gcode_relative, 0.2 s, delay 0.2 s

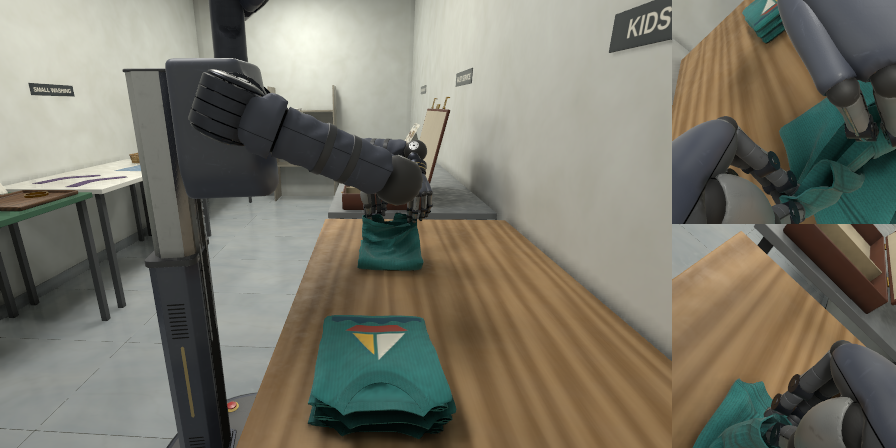R 396 210 112, 5 -2 -100, 19 98 -1, 0, tips 14 39 125, 22 51 126, 3 50 127, -13 47 121, -28 49 109. L 524 191 112, -1 -5 -100, 19 98 -5, 0, tips 16 -36 125, 22 -51 126, 7 -51 127, -13 -47 121, -28 -49 109. Base. Camera 181 -907 443, 9 95 -29, 99 -10 -2

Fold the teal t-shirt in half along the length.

T1 G91 G1 X1.5 Y7.0 Z-12.2 A-0.7 B-0.2 C0.0 S0.0
T2 G91 G1 X0.7 Y6.7 Z-12.6 A-0.6 B0.1 C0.0 S0.0
